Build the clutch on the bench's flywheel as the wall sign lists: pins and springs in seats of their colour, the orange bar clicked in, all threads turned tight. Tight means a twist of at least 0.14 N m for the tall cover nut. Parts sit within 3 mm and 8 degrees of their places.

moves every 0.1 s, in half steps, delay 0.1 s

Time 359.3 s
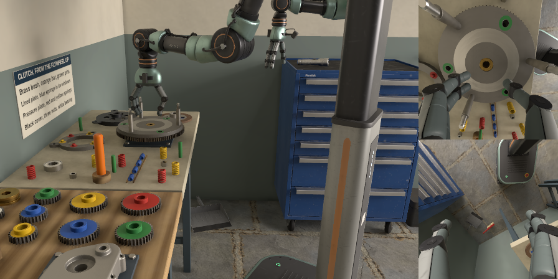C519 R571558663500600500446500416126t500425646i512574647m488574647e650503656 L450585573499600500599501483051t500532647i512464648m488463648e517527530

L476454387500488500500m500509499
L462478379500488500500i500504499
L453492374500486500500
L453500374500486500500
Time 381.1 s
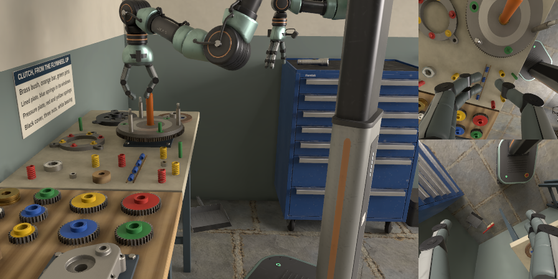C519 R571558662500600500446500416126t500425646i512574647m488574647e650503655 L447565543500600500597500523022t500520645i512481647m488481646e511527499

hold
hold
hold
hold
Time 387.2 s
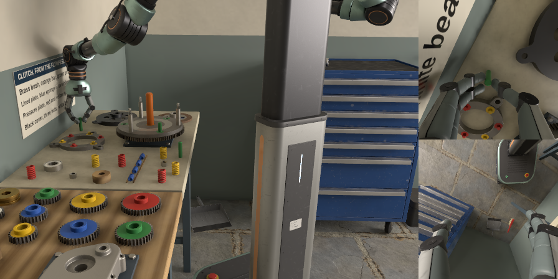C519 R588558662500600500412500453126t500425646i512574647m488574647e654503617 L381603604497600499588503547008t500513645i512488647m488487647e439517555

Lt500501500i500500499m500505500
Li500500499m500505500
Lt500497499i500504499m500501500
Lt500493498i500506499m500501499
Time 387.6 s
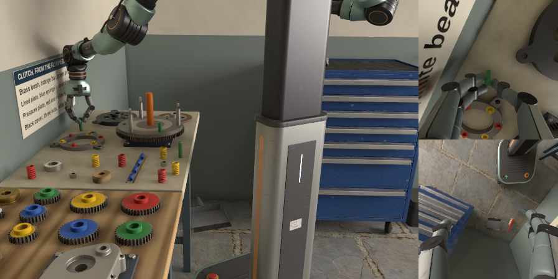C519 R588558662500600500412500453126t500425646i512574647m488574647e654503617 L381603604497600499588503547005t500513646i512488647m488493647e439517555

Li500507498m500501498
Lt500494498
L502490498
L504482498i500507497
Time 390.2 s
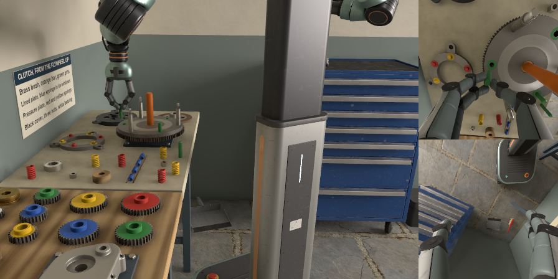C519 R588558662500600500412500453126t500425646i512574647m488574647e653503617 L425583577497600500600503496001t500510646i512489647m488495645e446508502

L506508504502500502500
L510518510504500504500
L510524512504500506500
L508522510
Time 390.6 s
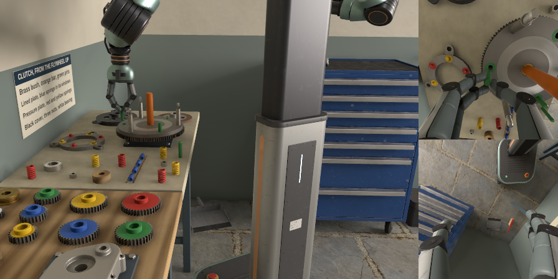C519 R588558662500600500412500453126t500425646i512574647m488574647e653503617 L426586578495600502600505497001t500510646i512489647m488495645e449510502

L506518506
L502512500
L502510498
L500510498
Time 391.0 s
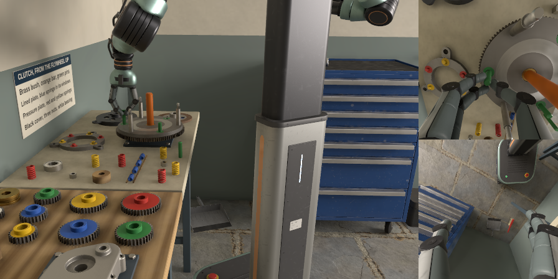C519 R588558662500600500412500453126t500425646i512574647m488574647e653503617 L427589580494600502600506496001t500510646i512489647m488495645e455515504

hold
hold
hold
L500510498
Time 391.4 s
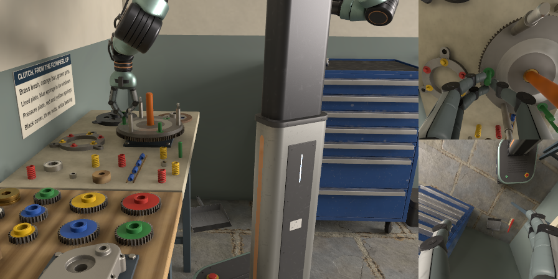C519 R588558662500600500412500453126t500425646i512574647m488574647e653503617 L427591580494600502600506497001t500510646i512489647m488495645e456516505

L500522498t500497498i500505498
L502518498t500499499i500502499
Lt500501500i500499500m500499500
Lt500502500i500498500m500497500
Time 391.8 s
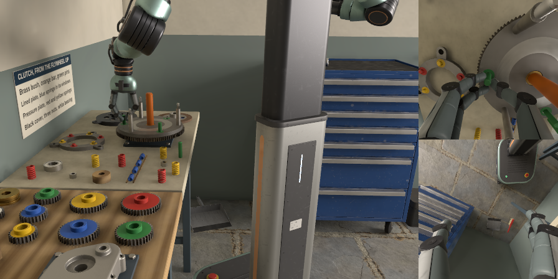C519 R588558662500600500412500453126t500425646i512574647m488574647e653503617 L427594580494600502600506497002t500511645i512488647m488495645e458517506

Lt500503500i500497500m500496500
Lt500504500i500496500m500495500
Lt500505500i500496499m500493501
Lt500504500m500493501
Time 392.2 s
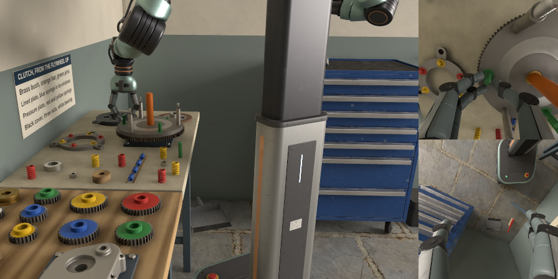C519 R588558662500600500412500453126t500425646i512574647m488574647e653503617 L427594579494600502600506497010t500515646i512484648m488490645e458517506

Lm500494502
hold
L500494500
L500474500
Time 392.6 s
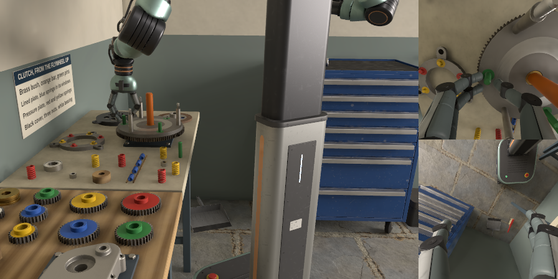C519 R588558662500600500412500453126t500425646i512574647m488574647e653503617 L427594579494600502600506496017t500518646i512483647m488484647e458517506

L502452498500502500500t500502500i500498500m500497500
L512438494500512498500
L522434489500524496500i500499500
L533418483498540496500
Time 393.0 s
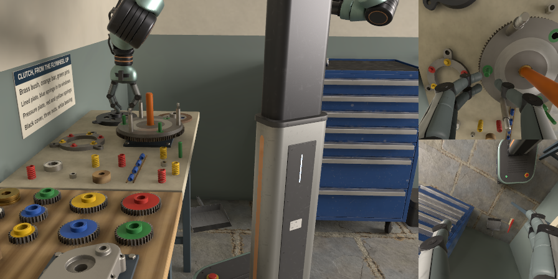C519 R588558662500600500412500453126t500425646i512574647m488574647e653503617 L428584579495600503599506491021t500519646i512481647m488481647e452513503

L541406480496550494500
L539418483496546494500
L532442487496534494500
L518468493498520496500
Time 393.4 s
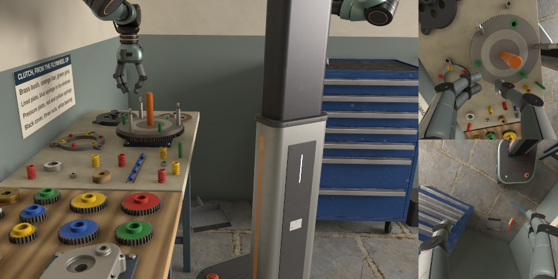C519 R588558662500600500412500453126t500425646i512574647m488574647e653503617 L436567576498600501592502460022t500520646i512481647m488481647e436494497

L506488498
hold
hold
B499499500
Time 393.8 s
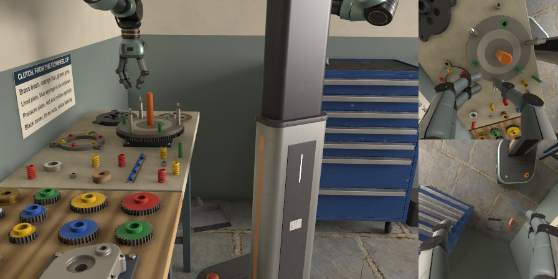C519 R588558662500600500412500453126t500425646i512574647m488574647e653503617 L437564575500600501589501455022t500520646i512481647m488481647e430486498

B491495500
B478489501
B466482501
B462480501
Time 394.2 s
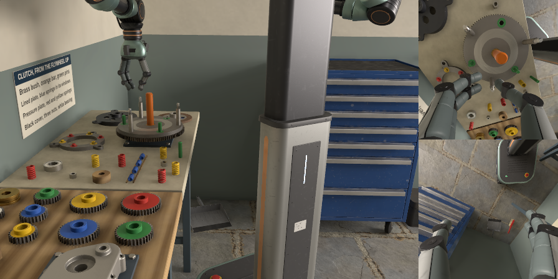C519 R591558660501600500412501453126t500425646i512574647m488574647e657503615 L441565573500600500590500455022t500520646i512481647m488481647e433486496

B469484500
B482491500
hold
hold
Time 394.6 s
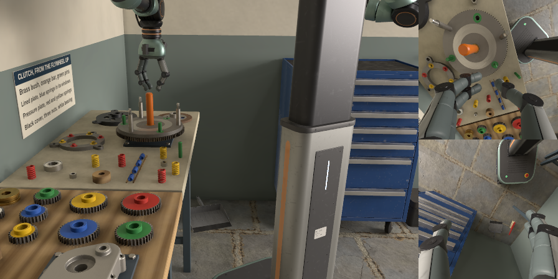C519 R606558650499600501412499453126t500425646i512574647m488574647e669503607 L456563562499600501589502455022t500520646i512481647m488481647e446486487

hold
hold
hold
hold
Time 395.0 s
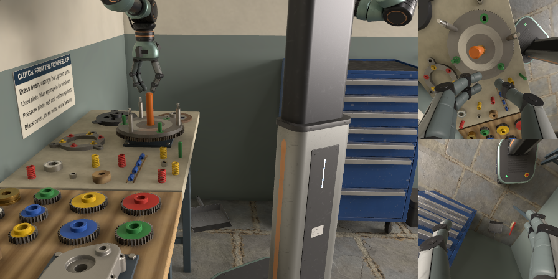C519 R601558653501600500412500453126t500425646i512574647m488574647e668503608 L450565566500600500590500455022t500520646i512481647m488481647e445486488

hold
hold
hold
hold
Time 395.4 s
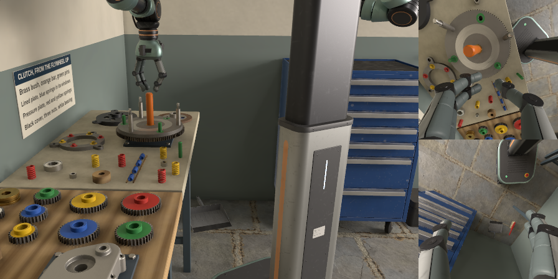C519 R603558652500600500412500453126t500425646i512574647m488574647e668503607 L453564564500600501589501455022t500520646i512481647m488481647e445486488

L512514488500486500500
L527526471500470500500
L542540456500456502500
L548550448500446502500
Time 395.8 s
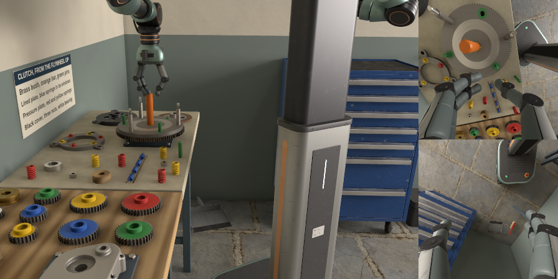C519 R602558652500600500412500453126t500425646i512574647m488574647e668503607 L455568562500600500595500468022t500520646i512481647m488481647e448488486

L550558444500440502500
L548558444500438502500
L550558446500438502500
L550558448500440502500
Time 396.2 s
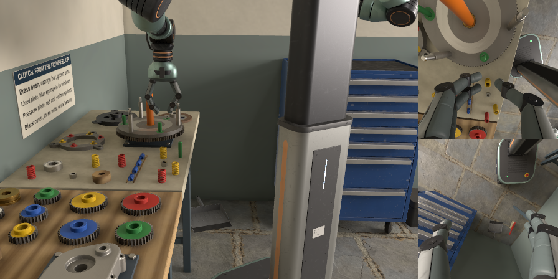C519 R603558652500600500412500453126t500425646i512574647m488574647e668503607 L465580550498600500599502511022t500520646i512481647m488481647e466496476

L550558446500440500500
L548556448500442500500
L538546457498452502500
L529534467498464502500
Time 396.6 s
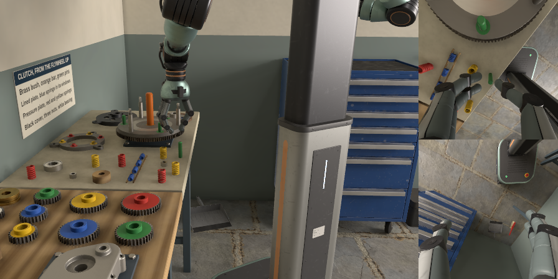C519 R603558652500600500412500453126t500425646i512574647m488574647e668503607 L476592540498600499586502551022t500520646i512481647m488481647e488500470

L515518481500480500500
L506506494
hold
hold
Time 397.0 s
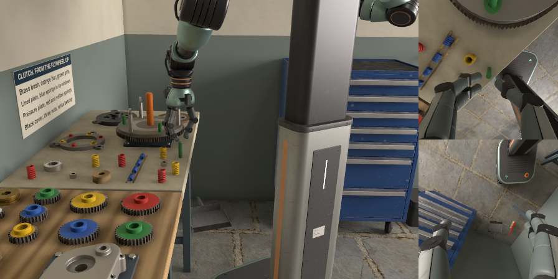C519 R603558652500600500412500453126t500425646i512574647m488574647e668503607 L479596536498600498579503561022t500520646i512481647m488481647e497501469

hold
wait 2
L498500502
hold
hold
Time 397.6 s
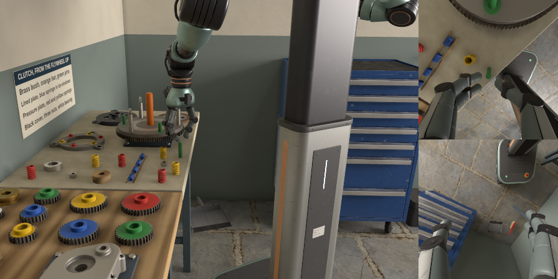C519 R603558652500600500412500453126t500425646i512574647m488574647e668503607 L479596537498600498579503561022t500520646i512481647m488481647e497501469

hold
L502502498500492500500
L502504498500484500500
L504506498500476500500
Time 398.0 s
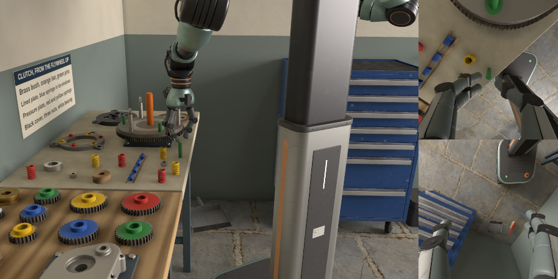C519 R603558652500600500412500453126t500425646i512574647m488574647e668503607 L479596537498600498577503564022t500520646i512481647m488481647e497501469

L504510498500474500500
L502524498500482500500
L500534500
L500526500
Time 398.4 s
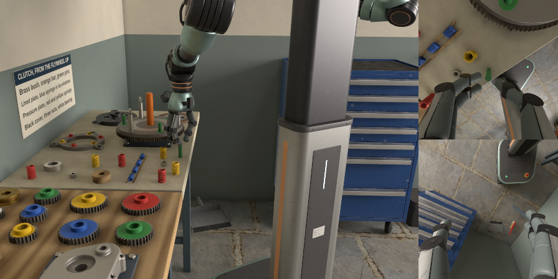C519 R603558652500600500412500453126t500425646i512574647m488574647e668503607 L479600536498600498567503574022t500520646i512481647m488481647e500503470

L500514500t500496500i500504500m500504500
Lt500495500i500505500m500505500
Lt500495500i500505500m500505500
Lt500495500i500505500m500505500
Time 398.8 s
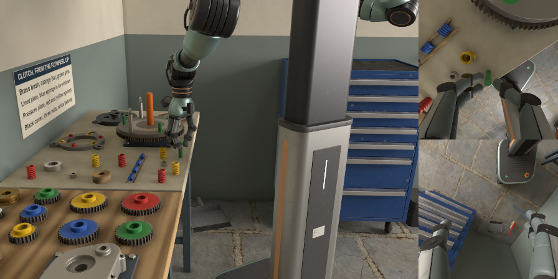C519 R603558652500600500412500453126t500425646i512574647m488574647e668503607 L479603537498600498567503574014t500516646i512484647m488484647e502505472

Lt500495500i500505500m500505500
Lt500495500i500505500m500505500
Lt500499500i500501500m500505500
Lm500506500
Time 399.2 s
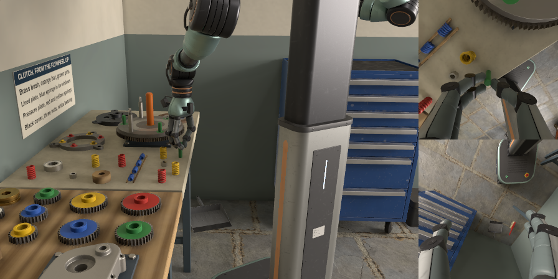C519 R603558652500600500412500453126t500425646i512574647m488574647e668503607 L479603537498600498567503574005t500512646i512488647m488490647e502505472

Lt500498499i500502499m500503499
Lt500495498i500505498
Lt500493497i500506498m500501498
L500492500t500494498m500501499
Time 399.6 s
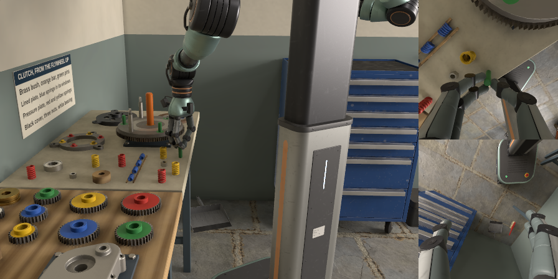C519 R603558652500600500412500453126t500425646i512574647m488574647e668503607 L479603536498600498567503574003t500511645i512488647m488494646e502505472

L498482502
L493466516500498500500t500496499i500507498
L483454535500492500500
L474442567500486500500
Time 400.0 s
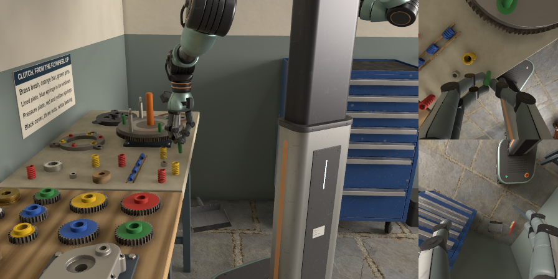C519 R603558652500600500412500453126t500425646i512574647m488574647e668503607 L478598539498600498566503575001t500510645i512488647m488495645e500504471

L467436593500482500500
L456438610500478500500
L448448612500478500500
L450464620500478500500
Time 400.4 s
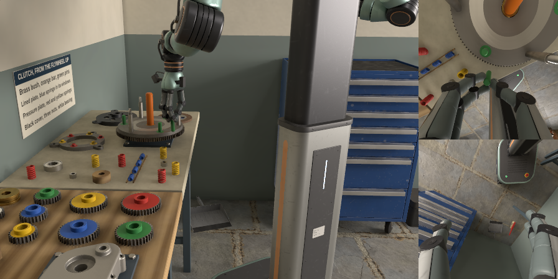C519 R603558652500600500412500453126t500425646i512574647m488574647e668503607 L471586558498600498555503584001t500510646i512488647m488495645e494513481

L464482623498480500500
L483494631500482500500
L501500628500484500500
L506502600500488500500
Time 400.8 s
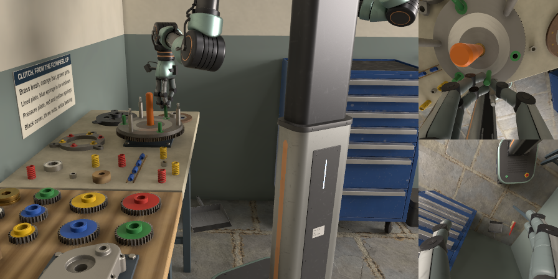C519 R603558652500600500412500453126t500425646i512574647m488574647e668503607 L464582584499600497543503590001t500510646i512488647m488495645e496530510

L503500570500492502500
L499500534502496502500
hold
hold
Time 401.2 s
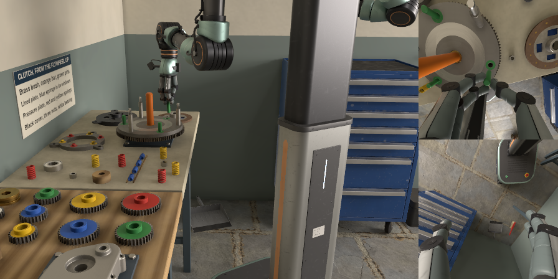C519 R603558653500600500412500453126t500425646i512574647m488574647e668503607 L465583598499600497538503593001t500510646i512488647m488495645e502534529

hold
hold
L500498500
L498504502498500502500
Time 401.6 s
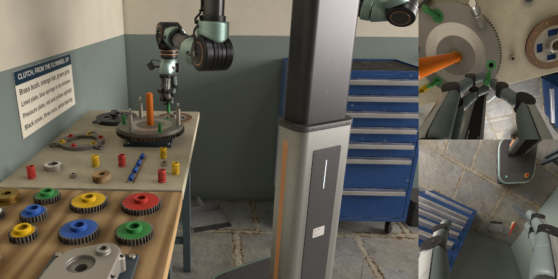C519 R603558652500600500412500453126t500425646i512574647m488574647e668503607 L465583597499600497538503593001t500510646i512488647m488495645e502534529

L494514506498500504500
L492522510496500506500
L492522510496500506500
L494520506
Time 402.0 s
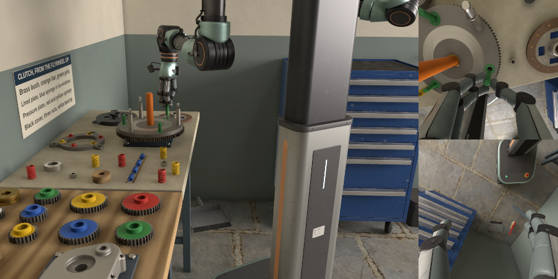C519 R603558652500600500412500453126t500425646i512574647m488574647e668503607 L464586599496600495538506592001t500510646i512488647m488495645e503534531

L496516502500500502500
L498510498
L500510496
L500508496
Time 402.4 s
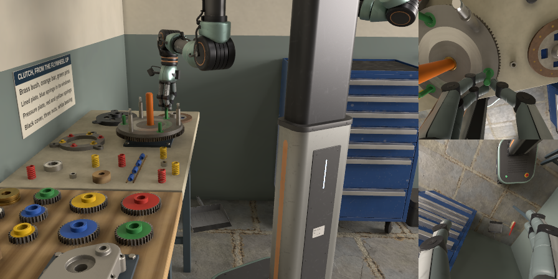C519 R603558652500600500412500453126t500425646i512574647m488574647e668503607 L463590600494600494538507592001t500510646i512488647m488495645e504534533

hold
hold
hold
L500498498
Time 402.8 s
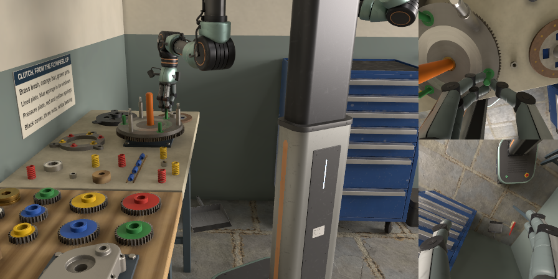C519 R603558652500600500412500453126t500425646i512574647m488574647e668503607 L463591600494600494538507592001t500510646i512488647m488495645e504534533

hold
L502498496
hold
L500498496
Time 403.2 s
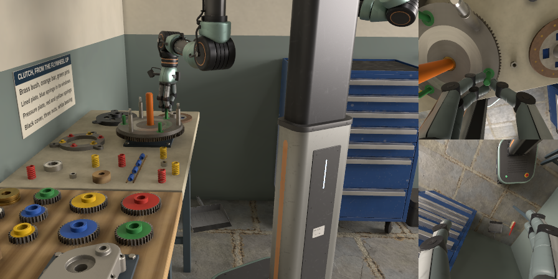C519 R603558652500600500412500453126t500425646i512574647m488574647e668503607 L463591600494600494538507592001t500510646i512488647m488495645e504534533

hold
hold
L500510498
L500520498t500497499i500505498
L500518498t500499499i500502499
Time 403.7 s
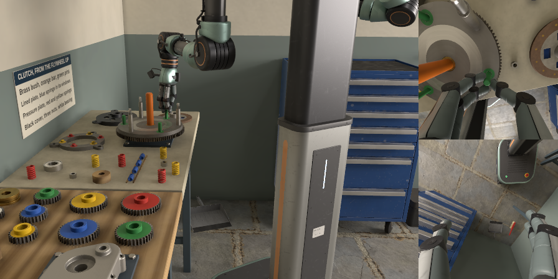C519 R603558652500600500412500453126t500425646i512574647m488574647e668503607 L463592600494600494538507592001t500510646i512488647m488495645e504534533

Lt500501500i500499500m500499500
Lt500502500i500498500m500497500
Lt500503500i500497500m500496500
Lt500504500i500496500m500495500
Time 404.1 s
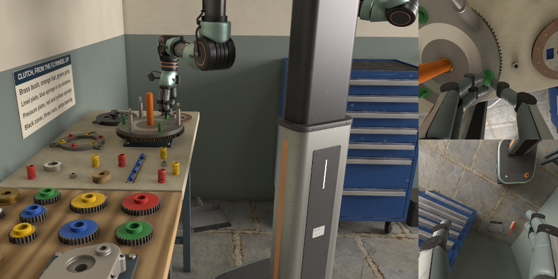C519 R603558652500600500412500453126t500425646i512574647m488574647e668503607 L463594600494600494538507592005t500512646i512486648m488493645e504534533

Lt500506500i500496500m500492501
Li500498499m500493501
Lm500494501
hold
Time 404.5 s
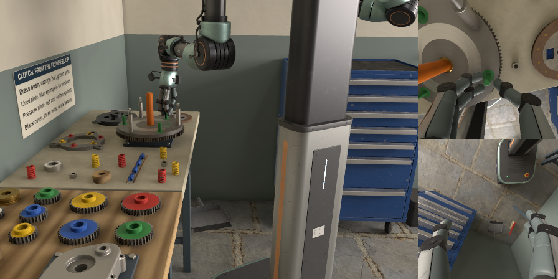C519 R603558652500600500412500453126t500425646i512574647m488574647e668503607 L463594600494600494538507592016t500518646i512483647m488486646e504534533

L500494496
L500474496
L500456500t500504500i500496500m500496501
L503458514t500512500i500488500m500487501
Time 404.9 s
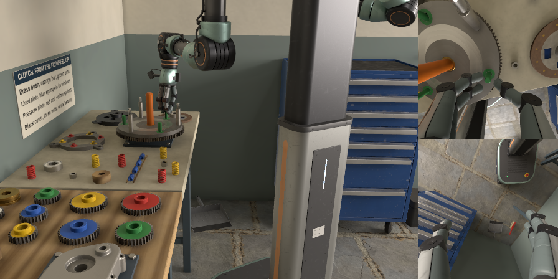C519 R603558652500600500412500453126t500425646i512574647m488574647e668503607 L463590600494600495538507592018t500518646i512483647m488483646e504534532

L503476532t500514500i500486500m500485500
L504502566500500498500
L506524596502500498500
L504538616502500496500
